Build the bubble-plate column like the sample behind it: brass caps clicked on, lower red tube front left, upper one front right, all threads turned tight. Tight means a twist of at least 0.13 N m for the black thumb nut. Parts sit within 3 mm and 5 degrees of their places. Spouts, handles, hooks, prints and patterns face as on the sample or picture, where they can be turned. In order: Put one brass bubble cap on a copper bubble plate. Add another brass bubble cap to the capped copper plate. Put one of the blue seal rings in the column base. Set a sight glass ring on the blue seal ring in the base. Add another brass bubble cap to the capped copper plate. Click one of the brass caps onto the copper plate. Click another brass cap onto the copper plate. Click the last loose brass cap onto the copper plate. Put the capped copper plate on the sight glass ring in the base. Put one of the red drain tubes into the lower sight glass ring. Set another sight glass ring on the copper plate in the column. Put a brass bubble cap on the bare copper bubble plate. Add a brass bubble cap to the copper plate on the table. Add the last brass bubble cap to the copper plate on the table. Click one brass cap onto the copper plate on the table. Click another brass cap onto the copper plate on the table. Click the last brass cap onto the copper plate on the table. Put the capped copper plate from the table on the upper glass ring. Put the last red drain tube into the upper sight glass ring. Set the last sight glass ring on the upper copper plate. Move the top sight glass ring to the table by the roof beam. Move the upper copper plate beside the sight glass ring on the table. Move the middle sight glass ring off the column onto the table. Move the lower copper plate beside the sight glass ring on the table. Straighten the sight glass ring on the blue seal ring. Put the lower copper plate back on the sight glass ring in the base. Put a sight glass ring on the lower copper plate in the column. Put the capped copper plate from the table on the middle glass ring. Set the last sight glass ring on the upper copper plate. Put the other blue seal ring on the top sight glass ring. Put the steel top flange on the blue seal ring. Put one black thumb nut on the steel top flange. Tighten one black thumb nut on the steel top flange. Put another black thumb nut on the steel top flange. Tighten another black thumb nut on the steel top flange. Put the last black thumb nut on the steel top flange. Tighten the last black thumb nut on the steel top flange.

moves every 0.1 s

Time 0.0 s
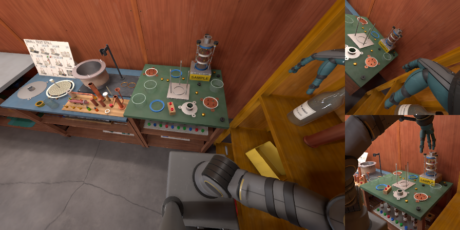C557 R599562322500600500506500600081t513490603i518589604m503590605e574559237

R500500501
R499496502
R498490503500501500500
R491490509500503500500
R482498516500506500500
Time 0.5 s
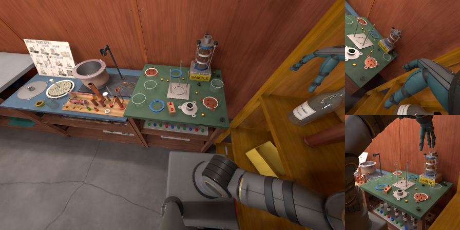C557 R598559323500600500507500600081t513490603i518589604m503590605e573558239

R472510527500508500500
R466520537500509500500
R465527545500508500500
R467531550500506500500e489488520
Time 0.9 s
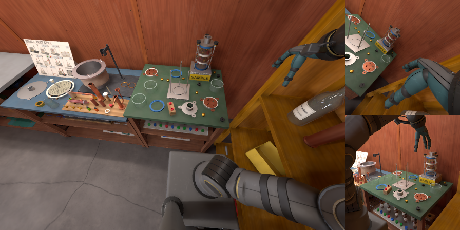C557 R587565334500600500517500599081t513490603i518589604m503590605e568554241

R472533552
R478534555500500500500
R485535556500497500500
R491535558501495500500e497494545
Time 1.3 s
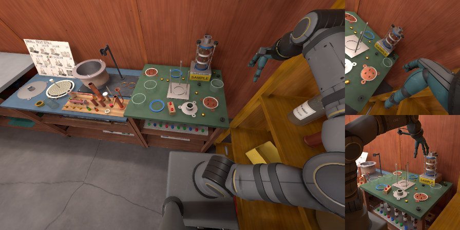C557 R578577353500600499519501598081t513490603i518589604m503590605e564550252

R498534557501493500500e507502546
R503533555501492500500e518511547
R507532549501492500500
R509530541501494500500
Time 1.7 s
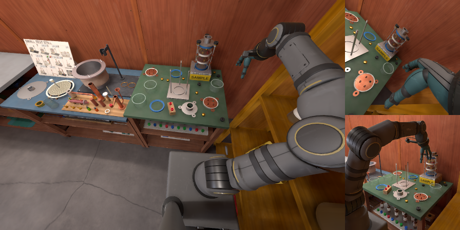C557 R578588371500600499510501600081t513490603i518589604m503590605e569552268

R508526529501496500500
R506520517
R503513508500498499500
R501506503500499499500
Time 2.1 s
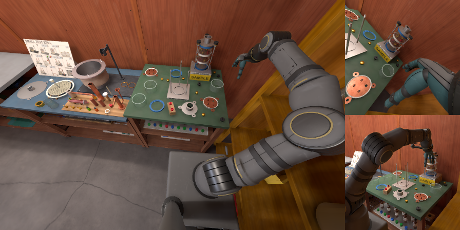C557 R580596379499600500506500600081t513490603i518589604m503590605e573556275

hold
hold
hold
B504502499
